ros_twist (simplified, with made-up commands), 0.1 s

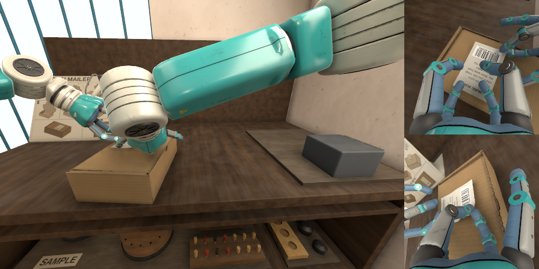R 534 100 95, 80 18 -57, -56 -13 -82, 0, tips 0 -4 122, 78 0 121, 0 5 122, -76 0 122. L 583 181 114, 23 -73 -64, -53 -65 55, 40, tips 0 27 123, 26 0 123, 0 -27 123, -27 0 123. Base. Head -5 21. Camera 170 -7 247, 93 -7 -35, -8 -100 0

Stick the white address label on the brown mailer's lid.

right_twist: {linear: {x: 0.000, y: 0.000, z: 0.000}, angular: {x: 0.00, y: 0.00, z: 0.00}}
right_gripper: {position: 0.000}
right_thumb: {thumb_x: 0.000, thumb_y: 0.000, thumb_z: 0.000}
right_index: {index_x: 0.000, index_y: 0.000, index_z: 0.000}
right_middle: {middle_x: 0.000, middle_y: -0.005, middle_z: -0.010}
right_ring: {ring_x: 0.000, ring_y: 0.000, ring_z: 0.000}
left_twist: {linear: {x: -0.006, y: -0.010, z: -0.049}, angular: {x: 0.00, y: 0.00, z: 0.00}}
left_gripper: {position: 0.040}
left_thumb: {thumb_x: 0.000, thumb_y: 0.000, thumb_z: 0.000}
left_index: {index_x: 0.000, index_y: 0.000, index_z: 0.000}
left_middle: {middle_x: 0.000, middle_y: 0.000, middle_z: 0.000}
left_ring: {ring_x: 0.000, ring_y: 0.000, ring_z: 0.000}
cmd_vel: {linear: {x: 0.000, y: 0.000}, angular: {z: 0.00}}
head: {pan: 0.00, tilt: 0.00}
